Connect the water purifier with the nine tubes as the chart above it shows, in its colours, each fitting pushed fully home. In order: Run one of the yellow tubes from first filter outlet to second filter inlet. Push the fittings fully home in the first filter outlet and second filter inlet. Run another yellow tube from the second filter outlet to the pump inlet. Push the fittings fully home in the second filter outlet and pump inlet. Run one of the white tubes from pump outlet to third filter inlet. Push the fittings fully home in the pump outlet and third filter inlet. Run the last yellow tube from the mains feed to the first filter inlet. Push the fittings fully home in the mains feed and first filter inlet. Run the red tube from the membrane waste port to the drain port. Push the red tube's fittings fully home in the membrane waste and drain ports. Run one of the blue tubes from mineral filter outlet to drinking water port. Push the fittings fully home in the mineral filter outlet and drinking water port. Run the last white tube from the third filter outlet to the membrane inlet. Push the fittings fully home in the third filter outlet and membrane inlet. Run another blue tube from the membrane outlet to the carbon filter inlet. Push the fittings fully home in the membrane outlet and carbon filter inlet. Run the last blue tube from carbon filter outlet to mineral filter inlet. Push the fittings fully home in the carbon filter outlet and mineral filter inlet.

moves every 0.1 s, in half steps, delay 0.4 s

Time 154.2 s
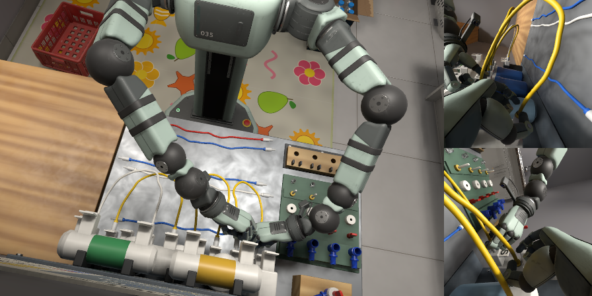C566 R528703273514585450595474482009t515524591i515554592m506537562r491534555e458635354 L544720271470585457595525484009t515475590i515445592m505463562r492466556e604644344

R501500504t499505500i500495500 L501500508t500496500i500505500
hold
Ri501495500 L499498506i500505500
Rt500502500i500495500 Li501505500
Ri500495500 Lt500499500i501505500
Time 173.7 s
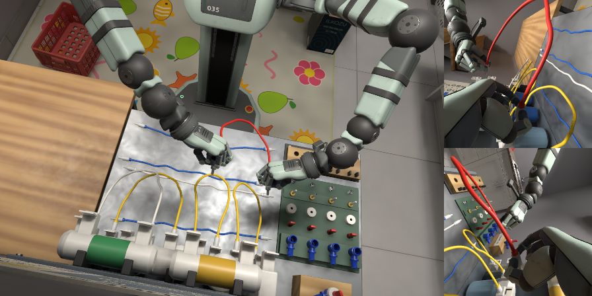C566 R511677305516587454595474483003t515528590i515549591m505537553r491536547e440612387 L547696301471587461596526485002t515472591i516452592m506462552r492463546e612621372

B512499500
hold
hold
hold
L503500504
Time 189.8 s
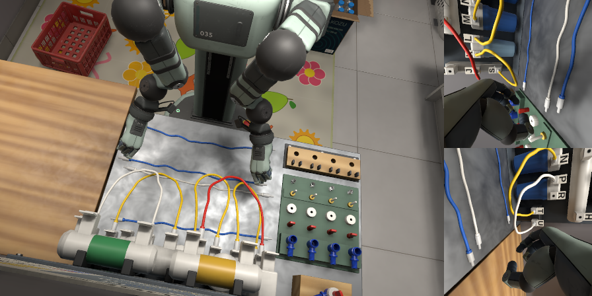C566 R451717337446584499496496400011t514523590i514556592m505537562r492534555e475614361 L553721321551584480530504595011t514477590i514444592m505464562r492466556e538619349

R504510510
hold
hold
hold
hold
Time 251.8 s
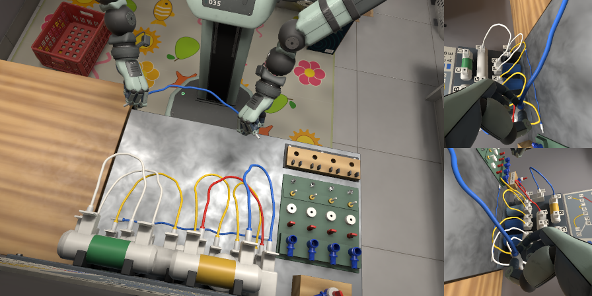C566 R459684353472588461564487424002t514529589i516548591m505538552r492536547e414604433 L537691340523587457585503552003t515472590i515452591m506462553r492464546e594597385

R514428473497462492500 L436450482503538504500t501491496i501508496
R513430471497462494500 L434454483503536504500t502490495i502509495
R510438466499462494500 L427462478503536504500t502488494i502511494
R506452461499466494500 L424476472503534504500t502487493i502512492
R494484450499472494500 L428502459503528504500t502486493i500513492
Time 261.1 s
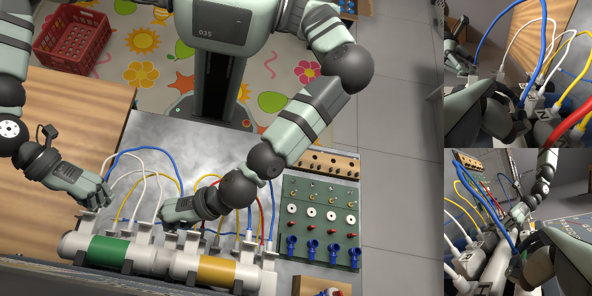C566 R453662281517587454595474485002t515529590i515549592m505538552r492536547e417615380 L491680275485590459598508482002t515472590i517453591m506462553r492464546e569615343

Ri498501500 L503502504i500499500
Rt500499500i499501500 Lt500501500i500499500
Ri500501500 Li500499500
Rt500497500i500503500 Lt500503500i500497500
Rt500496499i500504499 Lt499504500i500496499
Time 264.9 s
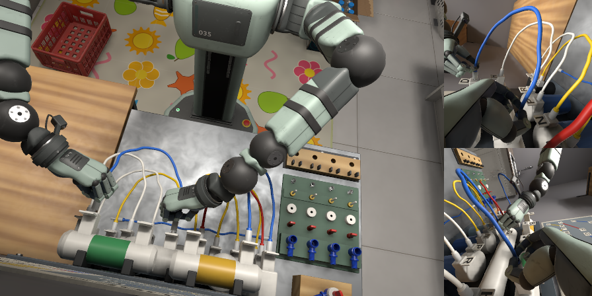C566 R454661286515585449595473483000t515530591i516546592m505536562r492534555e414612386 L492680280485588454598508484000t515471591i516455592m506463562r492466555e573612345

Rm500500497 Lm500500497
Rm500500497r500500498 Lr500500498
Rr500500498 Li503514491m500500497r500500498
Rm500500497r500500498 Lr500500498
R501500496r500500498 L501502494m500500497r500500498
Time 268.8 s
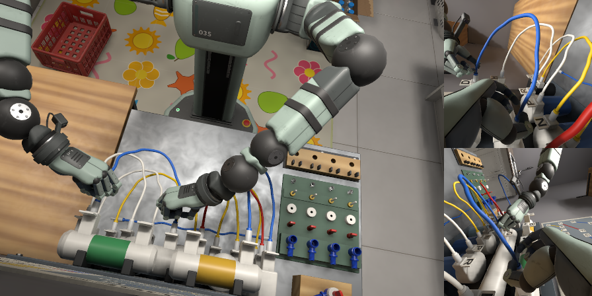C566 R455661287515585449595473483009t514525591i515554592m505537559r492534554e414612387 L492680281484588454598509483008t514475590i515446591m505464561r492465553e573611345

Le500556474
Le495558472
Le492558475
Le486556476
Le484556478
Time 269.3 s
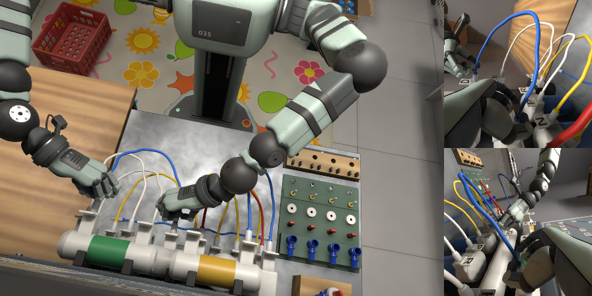C566 R454662286515585450595473483011t514523591i514556592m505536562r492534555e414612387 L491680280484588455598509483010t515477590i515444592m505464562r492466555e576615344

R501496508 L501498506e481550481
R500488514 L504492511e482534487
R498478525500502502500 L508482521500500498500e485512494
R501464553500504502500 L515468540498496498500
R503458581500508502500e486484539 L522460557498490498500
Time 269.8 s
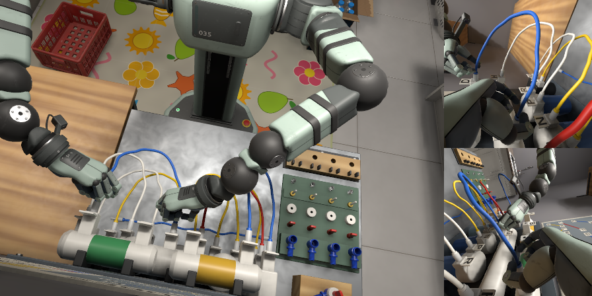C566 R454662286515585450595473483011t514523591i514556592m505536562r492534555e414612387 L492680280484588455598509484010t515476590i515445592m505464562r492466555e580625340

R509464602500514502500e479482558 L533464576500482498500
R515478613503518504500e480484564 L541474584500474498500
R517492615503520504500e483490566 L547486585500470498500
R519506612503520504500e477510559 L551494585500470498500
R516530605503520504500e467540542 L552502582499470496500
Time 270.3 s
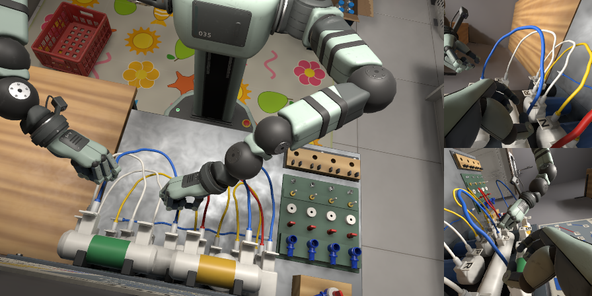C566 R454656293513585450595474481011t514523591i514556592m505536562r492534555e411607397 L494675285486587454599508486010t515476590i515445592m505464562r492466555e586624341

R512552595503522504500e459562521 L554508580499468496500
R504576574503520504500e467566495 L555520572500468498500
R499596553505520503500e477550482 L560532565500468498500
R498608535505520503500e490532467 L561548550499468496500
R498610523503520504500 L559558539499470496500
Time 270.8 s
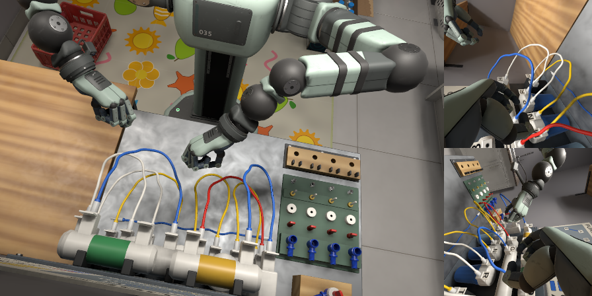C566 R459655324502586449590477464011t514523591i514556592m505536562r492534555e402610421 L507670308500587451599506512010t515476590i515445592m505464562r492466555e598617348

R494614515503520504500 L555566527500468498500
R493612509502520502500 L550570518501466496500
R493606507503522504500 L546572508503466493500e451514472
R495596507503526504500 L545572504503466493500
R499580506503532506500 L551572503501466496500
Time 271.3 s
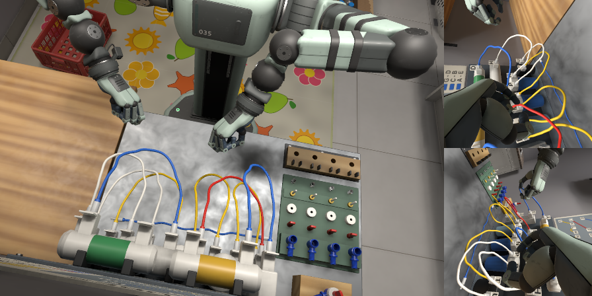C566 R459679336490587452583480447011t514523591i514556592m505536562r492534555e394626422 L523680322517586452592504540010t515476590i515445592m505464562r492466555e598613351

R501568504503536506500 L554572507498466498500e446534469
R503560504503538506500 L559570510496466501500e427524478
R498558502503538506500 L557568511496468499500e420518485
R498550502503532506500 L546558508498472498500e438520490
R502538502503526506500 L536548506498476498500e460524489
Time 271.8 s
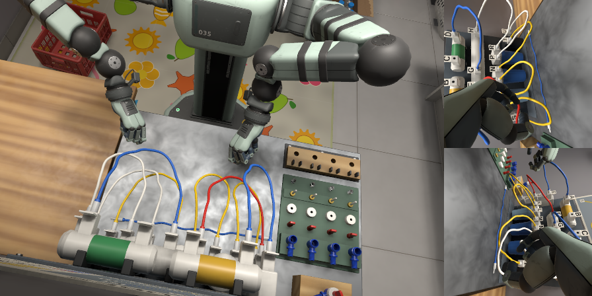C566 R456706337476588458569485429011t514523591i514556592m505536562r492534555e396630407 L536698323534585461576500565010t515476590i515445592m505464562r492466555e584613346

R507534507503522504500e625486388 L534542506498478498500e470526489
R508534509505524503500e627516401 L534546506500480498500e472528491
R504536510505526505500e624540416 L531548505500478498500e474534492
R503536508503530508500e621548433 L531550503497478496500e487542484
R501542506502534510500e612548453 L531558501497474496500e491552481
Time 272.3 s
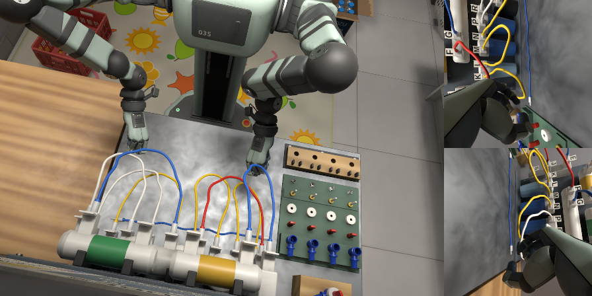C566 R456718338462587469547490413011t514523591i514556592m505536562r492534555e416624377 L549713322543584467558502582010t515476590i515445592m505464562r492466555e561616343

R501550504502540512500e602544469 L528568497497470496500e481558485
R497550496500542510500e584540482 L518566489494470499500e480566491
R494544489493540509500e563536491 L505552481486474500500e488564490
R494532479485534509500e535544494 L498534474478478502500
R495522470479528508500e532546497 L495520470474482504500
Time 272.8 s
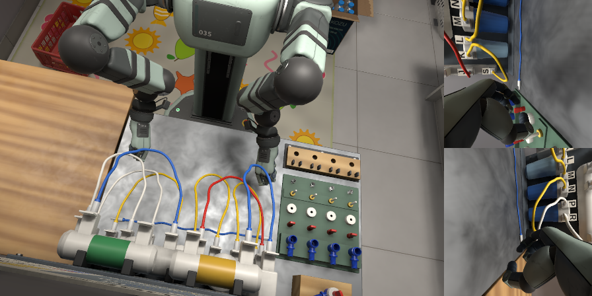C566 R456729337454587482525494403011t514523591i514556592m505536562r492534555e450632356 L559726320551582476539502592010t515476590i515445592m505464562r492466555e548627342

R492512463473522507500e545536501 L493510469470486505500e498548498
R490506455466512506500e551534503 L492504467470488505500
R492502441468504505500e523530502 L493502457472492505500
R489502421476500504500e488520498 L490502441478498504500
R482502406486500502500 L488502427486500502500
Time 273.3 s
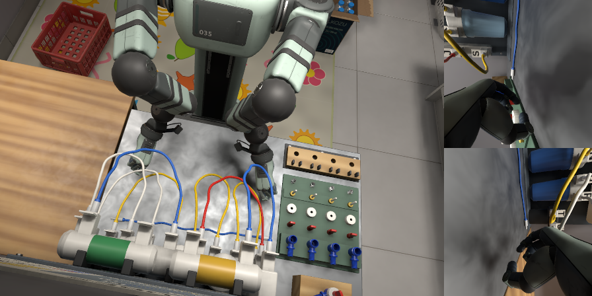C566 R454738331444582491494486401011t514523591i514556592m505536562r492534555e470644353 L561738312555580477517516597010t515476590i515445592m505464562r492466555e541643341

R481500398 L486502417
R486496405498500500500e456498493 L487498423498500500500
R491496433e463506494 L491498445
R492498463 L495500470
L498498490m501499501
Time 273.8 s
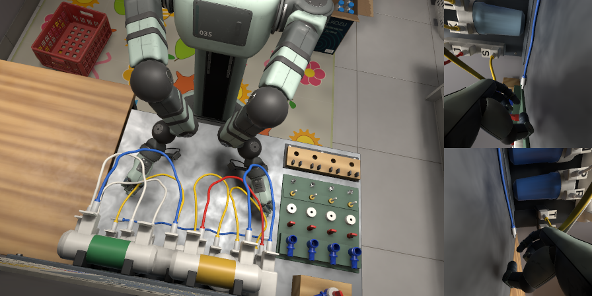C566 R451739311440576476490464407011t514523591i514556592m505536562r492534555e476650354 L558739297554576464511536593010t515476590i515445592m505464562r492466555e540651341

hold
hold
Li500500499
Rr500500501 L501502506i499500499
Lm499500500
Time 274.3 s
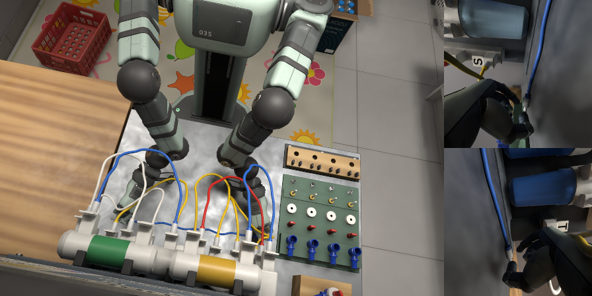C566 R448739294439576475491462408011t514523591i514556592m505536562r492534555e470649353 L556738283554576463511537592010t515476590i515445592m505464562r492466555e543648340

R499502506506502499500 L501502504502498500500
R500502502512502498500 L502500502508498499500
R502502498520502497500 L502500498514498498500
R505502493530504497500r500500499 L501500494522498498500
R506502489536504496500 L500500490526498498500
R508502486538502496500 L500500488528498497500
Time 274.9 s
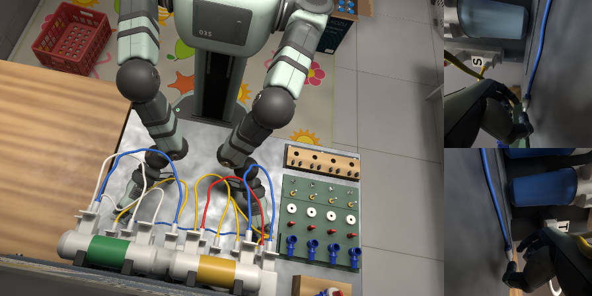C566 R448739294440576476491463407011t514523591i514556592m505536562r492534556e470649353 L556739283554576464511537592010t515476590i514445591m505463562r492466555e543648340

R508504488532502495500 L500502490526500498500i499500500
R506510497522502496500 L500502490524500498500
R498514502514502498500 L499506494520498499500i499499501
R487516506 L499512496512498500500
R481512507 L498516500506500499500
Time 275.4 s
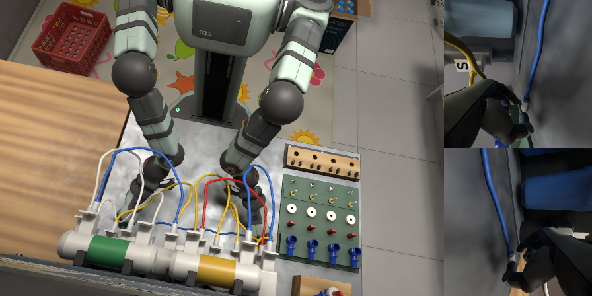C566 R449740291442581498489489401011t514523591i514556592m505536562r492534555e469643353 L555739280556580481511516598010t515476590i514445591m505463562r492466555e545642339

R481506507 L500514502
R485502507 L501510504i500501500
hold
hold
hold
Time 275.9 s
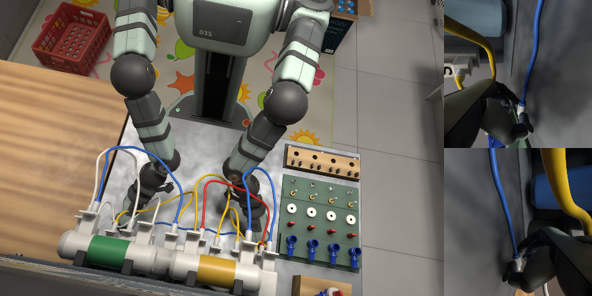C566 R448743291443582505488497401011t514523590i514556592m505536562r492534555e467645353 L555742279557582491511503599010t515476590i514444592m505463562r492466555e547641339

R499504504t500503500i500497500 L501506504t500497501i500504500
R501506504t501504500i501495500 L501508504t500496501i501506500
hold
Rt501503500i501495500 L501510506i501506500
Ri500495500 Lt501498500i501506500
Lt500503500i500504500
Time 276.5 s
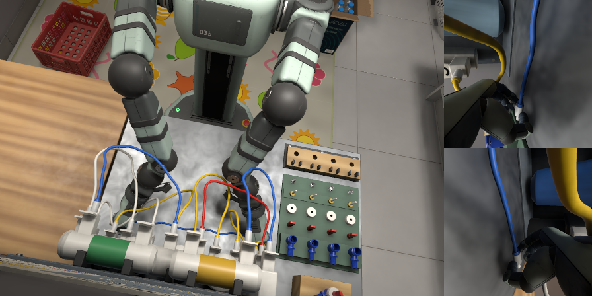C566 R446743291443582505488497401009t514524590i515555591m505536562r492534555e466645353 L555742278557581490511504599008t514475590i514445592m505463562r492466555e547642339

Rt500500499i500497499 Lt501496498i501506497m500500499r500500499
Rt501507497i502492496m500500498r500500498 Lt502489494i502512493m500500497r500500497
Rt502514493i503486492m500500497 Lt502484491i503515490
R499504508t502515493i503486492r500500497 L501508508502498502500t503485492i503515491m500500497
R500504514496502501500m500500497 L501506508496498503500m500500497r500500498
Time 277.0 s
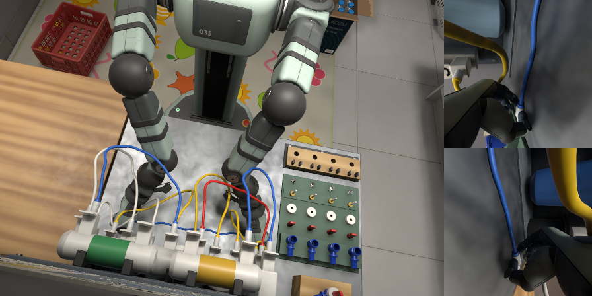C566 R446743290443582504488497401004t514527590i515550592m505536562r492534555e467645353 L555742278557581490511505599004t514474591i515450592m505463562r492466555e547643339

R501500520490502502500t502515492i503485491r500500498 L500504510492500501500r500500498
R504498524486500502500m500500497r500500498 L500502512488500502500m500500497r500500498
R504496522484500503500r500500498 L502498512486498502500
R504492522478502504500t502512495i502488494m500500497r500500498 L502494512478498504500t503485492i503516490m500500498r500500498
R504488524472502505500t501507497i501492496r500501498 L502490512470500505500t502486493i502514492m500500498
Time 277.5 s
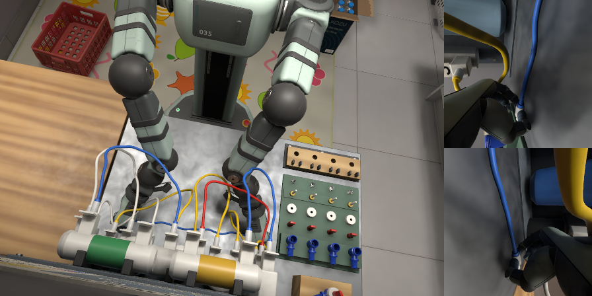C566 R446743291443582503487494401002t514528590i515549591m505537558r492534552e467645353 L555742278556582488511507599002t514472590i516451591m505463558r492466552e547643339

R504488526468500505500m500500498r500501498 L502488512468500505500t501491496i501510495m500500498r500499498
R502488526468500505500t501508497m500501498r500501498 L502486512468498505500t501492497i501509496r500499498
R501494520480502503500t502509496i502491495 L502492510480498503500m500499499
Rt502510495i502489494r500501499 Lt501492496r500499499
Rt502512494i502488493 L501498504498500498500t501491496i502509495
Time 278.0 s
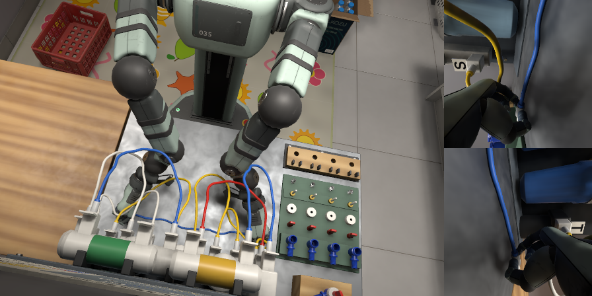C566 R447741295440579487488475404002t514528590i515549592m505537555r492534549e468646353 L555741279554580473510526596002t514472590i516452592m505463554r492466549e545645339

Rt502514493i502487492 Lt501489495i502511494r500499499
Rt502515492i503485491 Lt502487494i503512493
Rt502517491i503484490 Lt502486492i502514491
Lt503484492i502515490
R499500504 L501500506t503483490i504516488
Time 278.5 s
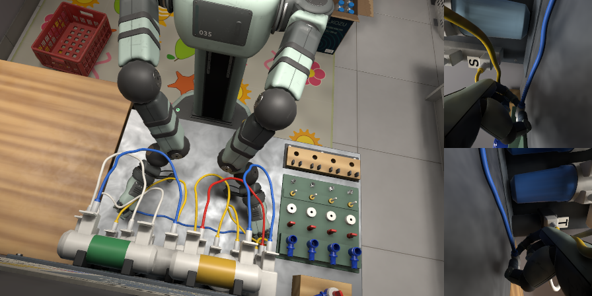C566 R448739297439576478489464408003t514528590i516549592m505538553r491536547e470650353 L555739279553577464510537592003t514473591i516452592m505462553r492465547e544648340

R497500505 L499502506i504516489
hold
R497502507500500500500
hold
hold
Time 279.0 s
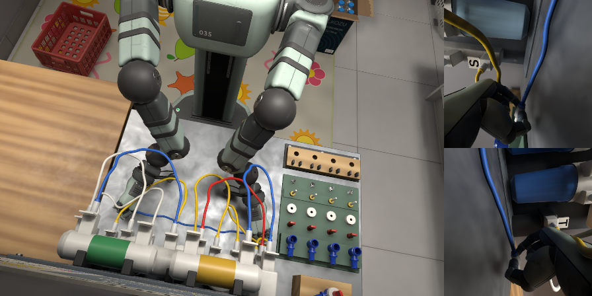C566 R448739297439576478489464408003t514528591i515549592m505538553r491536547e470650353 L555739279553577464510537592002t514472590i515453592m505462553r492464547e544649340

hold
R502498526 L504498526
R506498550 L508496547
R511498577504502499500 L513496575504498499500
R514498595510502498500 L516496593510498498500
R513496591520500497500 L515494591520500497500
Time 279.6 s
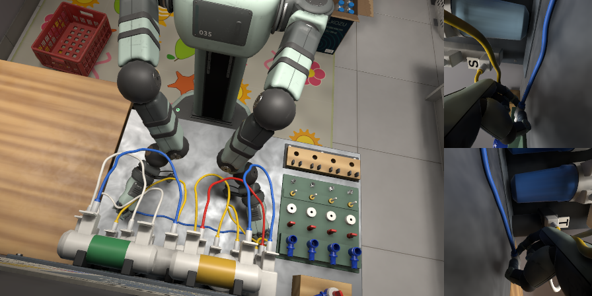C566 R447740297439576477489464407003t514528591i515549592m505538553r491536547e470650353 L555739279553577464510537592002t514472590i515453593m505462553r492464547e543649340

R511494575528498497500 L513494575528502495500e521464494
R508494561534494496500 L510494561534506494500e533454492
R509490555534490494500e452450502 L507490556534512494500e541452493
R512476557527482493500 L505476556528520497500e540442497
R516462556517476493500 L499462557518526501500e535438504
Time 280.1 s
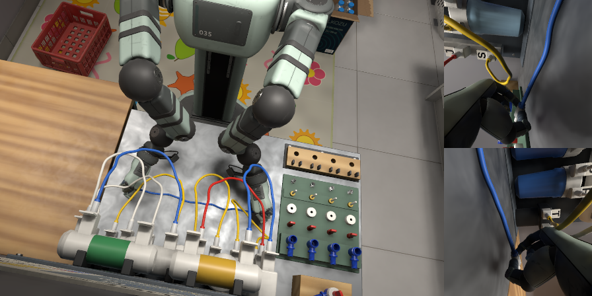C566 R450739314440578483489471405003t514528591i515549592m505538553r492536547e471647353 L558738297553579469510530595002t514472590i515453593m505462553r492464547e543646340

R516442548509470492500 L495440552509532505500e537426512
R516426536503466493500 L487424543503534506500e553414515
R518414523499464494500 L481414530501536506500e577404523
R519414515497464492500 L475414520501536508500e607402535
R522412510497464492500 L470412515499538508500
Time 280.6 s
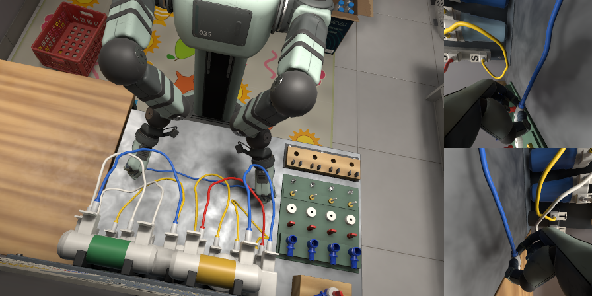C566 R453734328445583495501495400003t514528591i515549592m505538553r492536547e464632354 L559733311552583482525505597002t514472590i515453593m505462553r492464547e549631340

R523410506497466492500 L467410512497538509500
R527408502495464493500 L465408510497538509500
R528408499495464493500 L463408508499538508500
R528408497497464494500 L461408509499538506500
R530410497497464494500 L459410507499538506500
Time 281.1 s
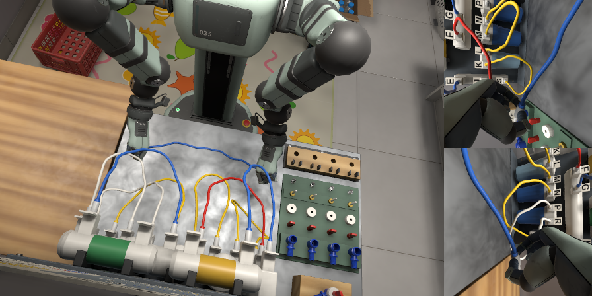C566 R457712332455587479533494406003t514528591i515549592m505538553r492536547e447608367 L554711316539586468555506583002t514472590i515453592m505462553r492464547e567605349

R532410495497462494500 L457410507499540506500e576514544
R531410493497462494500 L454410504499538508500e558518531
R533410490499464494500 L454410502501538508500
R534412488499464492500 L451412500501538506500e520518501
R536414484499464492500 L449412497499538506500e509520480
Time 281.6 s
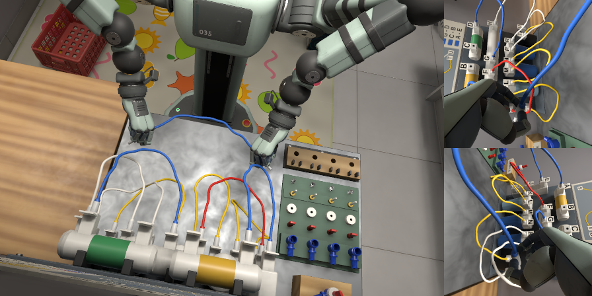C566 R464688330470588463560488421002t514528591i515549593m505538553r492536547e419599396 L544687317519588456580512559002t514472590i515453592m505462553r492464547e602595370

R537414478497464492500 L444414491501538508500e491512469
R537420465497464494500 L438420482501538508500
R533432456499464494500 L435430473499538508500
R532454438499464492500 L430452455499538508500
R530480424499466492500 L427478439501536508500
